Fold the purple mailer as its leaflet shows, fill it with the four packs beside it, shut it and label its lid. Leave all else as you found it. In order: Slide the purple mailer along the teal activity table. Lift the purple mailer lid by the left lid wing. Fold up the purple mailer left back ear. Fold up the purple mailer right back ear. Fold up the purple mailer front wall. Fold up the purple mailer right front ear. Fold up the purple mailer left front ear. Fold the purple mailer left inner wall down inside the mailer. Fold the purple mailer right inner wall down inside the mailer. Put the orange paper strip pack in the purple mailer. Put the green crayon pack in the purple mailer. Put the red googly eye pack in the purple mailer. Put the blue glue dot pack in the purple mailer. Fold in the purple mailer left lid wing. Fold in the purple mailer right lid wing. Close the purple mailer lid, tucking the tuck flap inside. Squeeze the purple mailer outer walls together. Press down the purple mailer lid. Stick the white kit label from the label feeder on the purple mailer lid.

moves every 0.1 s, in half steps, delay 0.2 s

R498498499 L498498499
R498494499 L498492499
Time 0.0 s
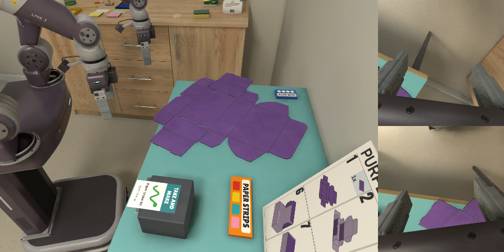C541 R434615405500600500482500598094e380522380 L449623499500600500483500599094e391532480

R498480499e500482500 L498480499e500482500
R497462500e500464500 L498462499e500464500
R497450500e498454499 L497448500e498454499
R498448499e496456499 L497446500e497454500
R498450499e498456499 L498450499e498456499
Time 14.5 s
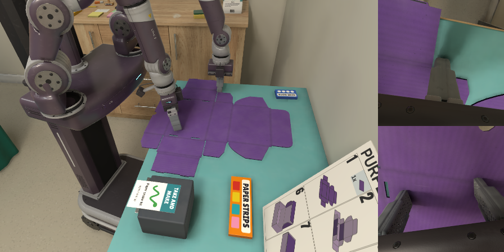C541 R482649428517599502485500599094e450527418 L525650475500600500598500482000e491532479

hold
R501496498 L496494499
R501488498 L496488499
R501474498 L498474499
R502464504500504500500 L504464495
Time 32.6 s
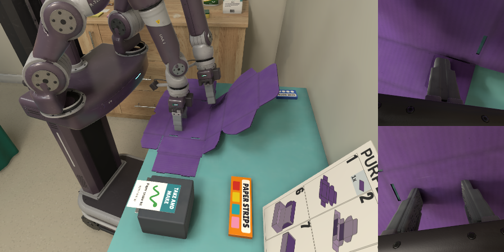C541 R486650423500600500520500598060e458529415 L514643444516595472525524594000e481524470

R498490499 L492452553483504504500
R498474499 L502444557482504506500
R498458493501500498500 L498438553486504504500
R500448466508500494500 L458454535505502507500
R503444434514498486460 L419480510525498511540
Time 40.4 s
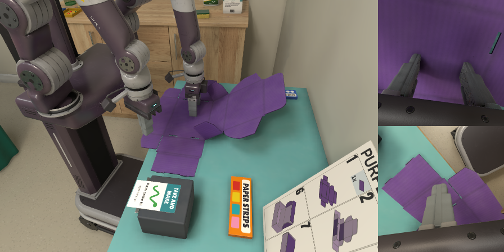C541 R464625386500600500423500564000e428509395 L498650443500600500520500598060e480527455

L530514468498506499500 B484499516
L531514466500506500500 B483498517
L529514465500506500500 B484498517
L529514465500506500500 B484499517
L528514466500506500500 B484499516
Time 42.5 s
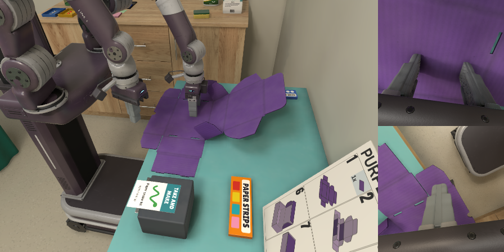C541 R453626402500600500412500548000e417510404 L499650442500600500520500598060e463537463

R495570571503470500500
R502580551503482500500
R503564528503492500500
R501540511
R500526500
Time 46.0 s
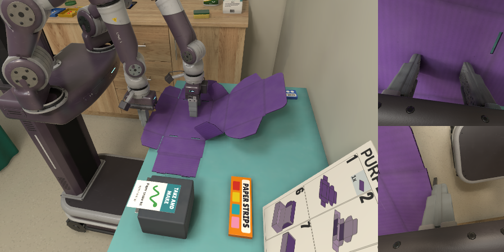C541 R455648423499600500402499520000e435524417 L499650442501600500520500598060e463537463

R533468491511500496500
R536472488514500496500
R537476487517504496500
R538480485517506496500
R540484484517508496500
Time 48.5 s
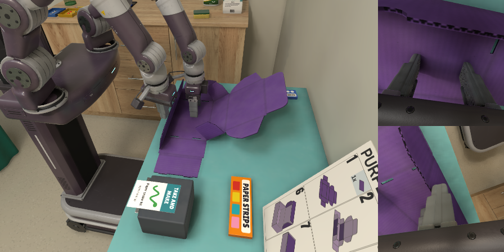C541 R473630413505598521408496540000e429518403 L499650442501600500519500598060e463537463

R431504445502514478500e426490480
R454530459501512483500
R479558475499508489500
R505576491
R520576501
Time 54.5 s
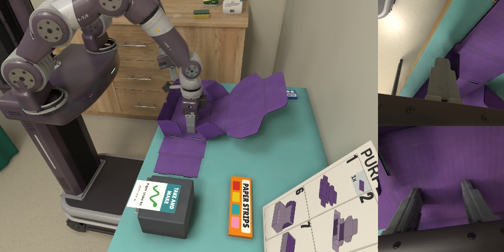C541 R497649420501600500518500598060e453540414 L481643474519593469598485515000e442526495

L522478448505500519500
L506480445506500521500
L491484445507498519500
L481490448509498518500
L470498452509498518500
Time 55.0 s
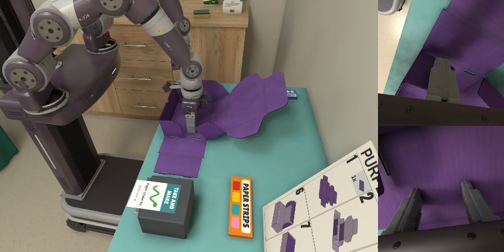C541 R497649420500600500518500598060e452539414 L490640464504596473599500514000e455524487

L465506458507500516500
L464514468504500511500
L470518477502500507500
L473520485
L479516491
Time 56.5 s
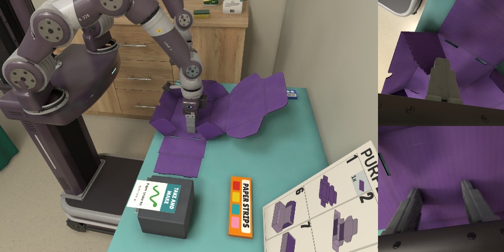C541 R497649420500600500518500598060e452539414 L488631461496597476599508515000e451519485

L596486473524546499540
L591508466521540500539
L555512475511524499500
L519504490
hold
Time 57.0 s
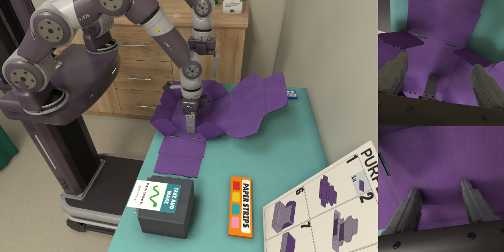C541 R497649420500600500518500598060e452539414 L506623460493599491599506485094e458524481

hold
hold
hold
L501502498
hold
hold
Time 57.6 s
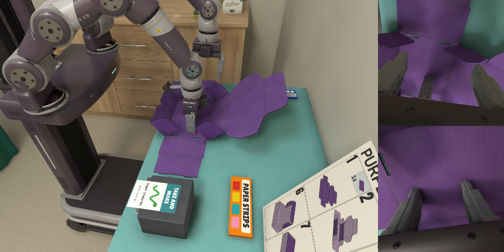C541 R497649420500600500518500598060e452539414 L509623458493599492598505482094e460526480

hold
L503518503
L505534504500502500500
L503532503502502501500
L500518500502500504500
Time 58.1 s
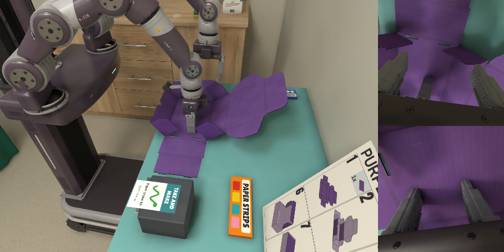C541 R497649420500600500518500598060e452539414 L509626459493599492598505481094e460526480

L489508501
L479504503500500500500
L472504505
L471504504
L471504504
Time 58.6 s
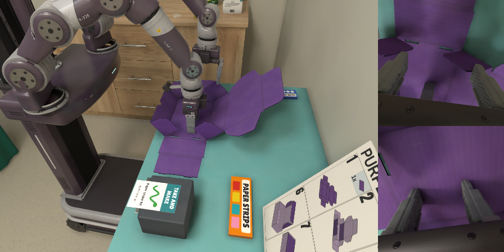C541 R497649420500600500518500598060e452539414 L507629459493599492598505481094e461528480

L472504505501500506500
L472506505502500507500
L475506505502500507500
L485510503502500501500
L496514502499500494500
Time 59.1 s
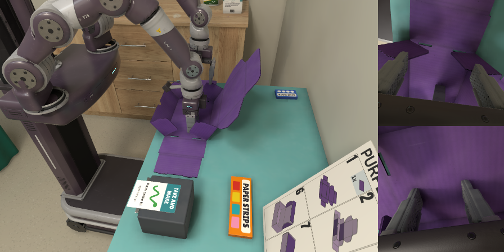C541 R497649420500600500518500598060e452539414 L500629461491599493598507481094e458525481

L500514500
L500516500500500503482
L501518498
L503516500500500503483
L503520500
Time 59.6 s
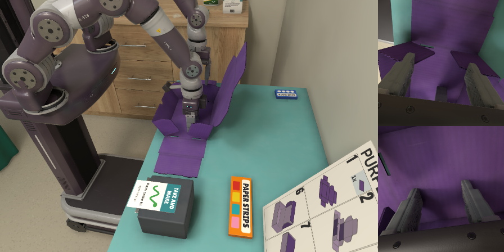C541 R497649420500600500518500598060e452539414 L499631461493599492598506481075e457524481

L503518500500500500486
L504520498
L503518500500500497487
L503524500501500493500
L503520500501500490488
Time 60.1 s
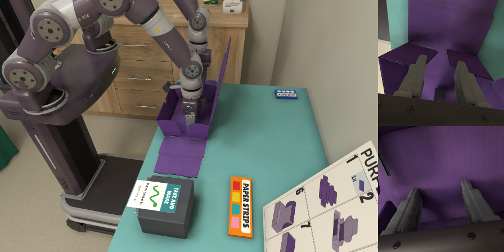C541 R497649420500600500518500598060e452539414 L500633461493599492598505481031e459526480

L500520500499500494500
L500512500
hold
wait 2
R497504497
R497492497 L500512500500500500500
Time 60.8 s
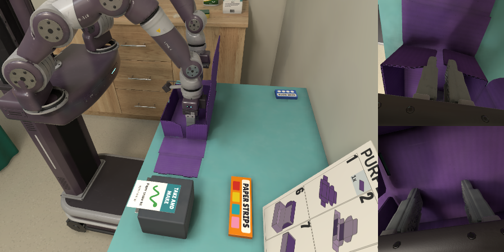C541 R497649420500600500518500598060e452539414 L501635460499600491598500481016e458526480

R498474499
R498456499500500500486
R492432494
R486412483
R480408465500502500500
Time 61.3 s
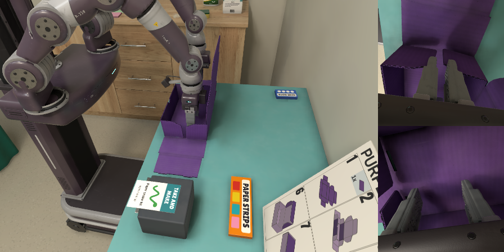C541 R497643420500600500518500598047e450536414 L501635460499600491598500481015e458525480

R477424447
R474472431
R477524428
R486568452
R494590479499500502467
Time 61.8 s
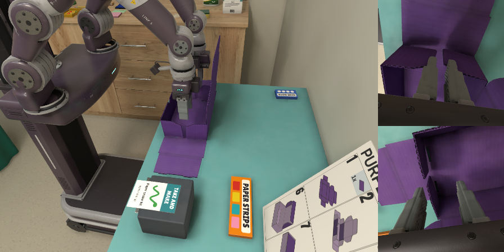C541 R491627408501600501519499598046e439523407 L501635461499600491598499481016e458525480

R498584499
R501566506
R501546508
R499532507
R500516503
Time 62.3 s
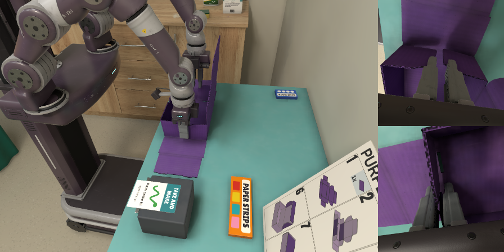C541 R490646404499600500519500598013e448533404 L501635460499600491598500481016e458525480

hold
hold
hold
R500500500500500500487
hold
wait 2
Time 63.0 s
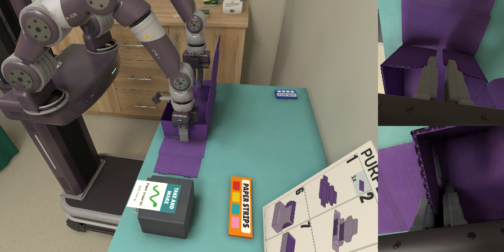C541 R490649404500600500519500598013e449536405 L501635460499600491598499481016e458525480

R500506500
R500512500
R500516500
hold
hold
L498502499
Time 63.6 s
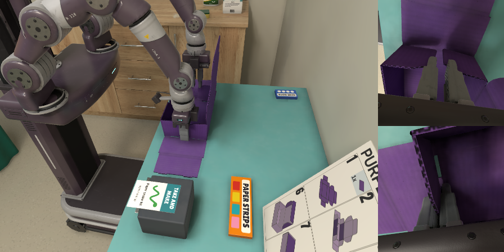C541 R490649405500600500519500598006e450536405 L501635461499600491598499481015e458525480

R498518499 L498492499
L500478500
L503462503500494500483
L503456521503462503500
L505460544505428504500
L508480569505408504500
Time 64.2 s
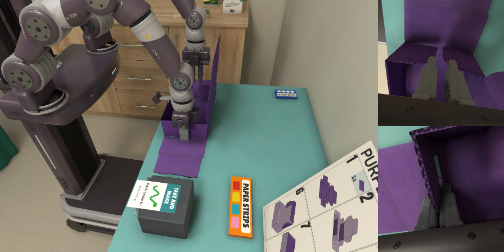C541 R490649405500600500519500598006e450536405 L501630461499600491598500483009e456523481

R500518500 L512500588505404504500
L514516598506406505500
L514524598506406505500
L516532594507404504500
L516542587507408504500
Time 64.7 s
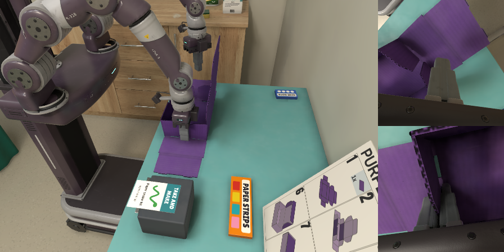C541 R490649405500600500519500598006e450536405 L503627479501600495583502556000e454520490

L515558572506422502500e544534532
L512572554504442501500e549544525
L507578529504468501500e545548514
L502572510e537546505
L500544500
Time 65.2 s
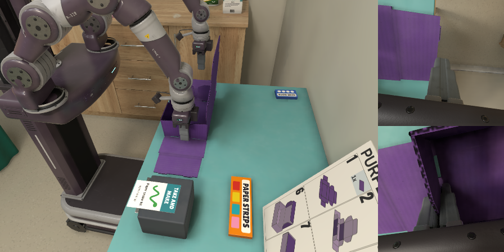C541 R490649405500600500519500598006e450535405 L506639500500600499524501597000e464527499

L500516497
hold
L500500497500500500500
hold
hold
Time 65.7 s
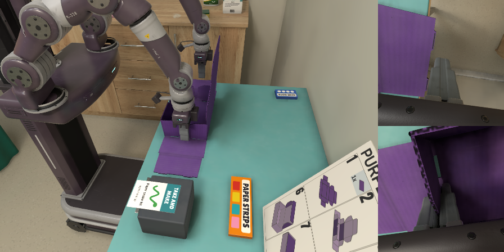C541 R490649405500600500519500598006e450535405 L507649501500600500519500598000e469534500

R498518499506500499500 L498502496
R498518499511500499500 L495504493
L495504491
L497502487
L499500486
R498518499503500500500 L499496486
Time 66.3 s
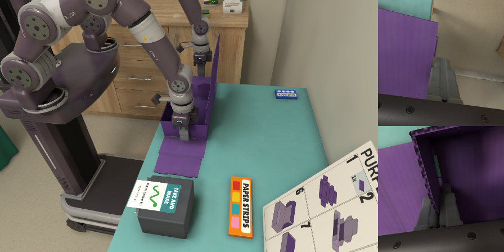C541 R490649405501600505519495598006e450535403 L506650500500600500519500598000e469534499

L497488487496500502500
R498518499 L497478487490500502500
R498518499502500501500 L497470485486500501500
R498518499499500502500 L496464483482500503500
R497518500496500502500 L495456481478500505500
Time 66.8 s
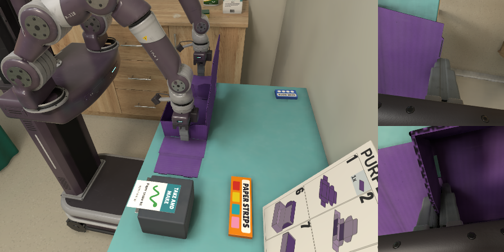C541 R490649405501600504519495598006e450535403 L506648498499600497519503598000e468532499

L495452478476500506500
R499518502499500502500 L496452476476500504500
R497518500496500502500 L498454475476500504515
L496458473482500503500
L494462469487500503518
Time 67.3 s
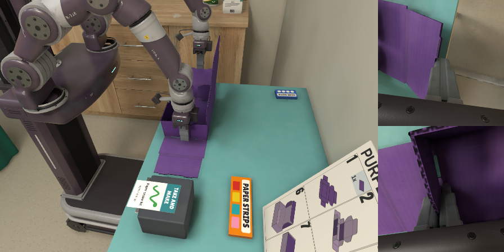C541 R490649404500600501519499598006e450535404 L505637494496598479518521596000e463527502

L493468465493500502500
L492472462496500502515
L492480457
L491486451496500502516
L490498447492500504500
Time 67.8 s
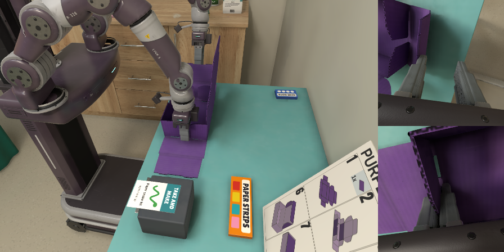C541 R490649404500600500519500598006e450535405 L503627486495595469518531593044e459522501

L490506447487500503515
L488518446479500503500
L485524446473500504500
L485528446472500505500
L486524444475502505500
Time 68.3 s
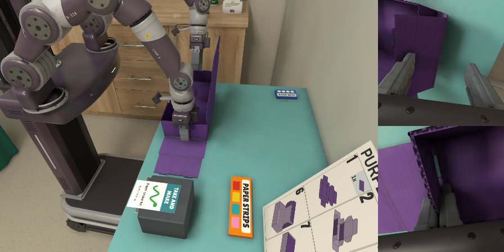C541 R490649404500600500519500598006e450535405 L501627473493592460517540590075e459522497

L491514443485502503500
L491504445499500502495
L493500455514500499500
L494502466527500496492
L497508479532500493500
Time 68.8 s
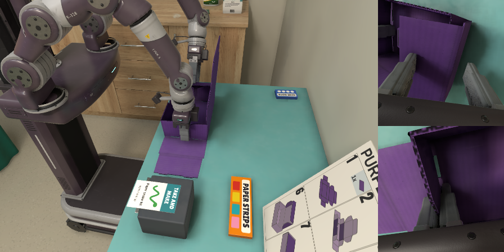C541 R490649404500600500519500598006e450535405 L498631458490584447515554583070e463527493

L497514487534500494496
L498516496534500494500
L500520503534500494496
L501524506534500494500
L502532507532502493496
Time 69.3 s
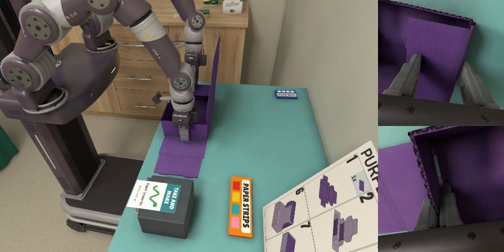C541 R490649404500600500519500598006e450535405 L497633453494596471517530594058e459524482

L506534508529502493500
L511538509525500495496
L508538509515500497500
L505536509
L501532508
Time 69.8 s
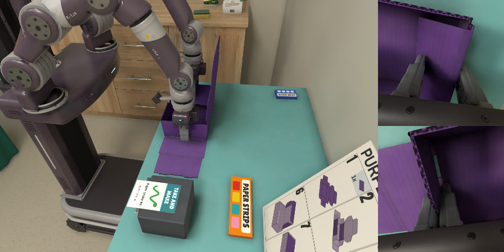C541 R490649404500600500519500598006e450535405 L498641455500600497519503598047e460528474

L501526506501500498489
L501516506
L502506507500500500486
L502500510
L502498507502500501490
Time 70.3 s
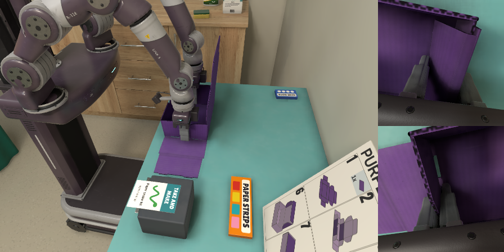C541 R490649404500600500519500598006e450535405 L498648457500600500519500598036e463533472

L502496507503500500490
L502494504503500500491
L500494503503500500492
L500494500500500500493
L500496500498500499494
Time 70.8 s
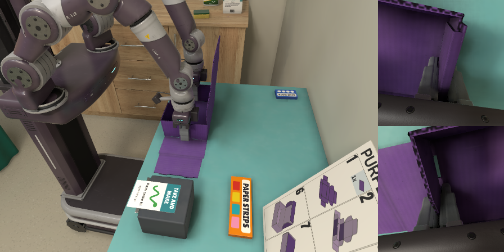C541 R490649404500600500519500598006e450535405 L499648459500600500519500598013e463533474

L500496500498500499494
hold
hold
L501496498497500500500
hold
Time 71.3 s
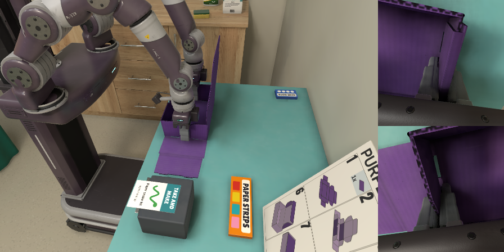C541 R490649404500600501519499598006e450535404 L499647459500600501519499598013e463532473

hold
L500498500
hold
L500498500497500500505
L500502500
L500506500
L500508500
L500512500
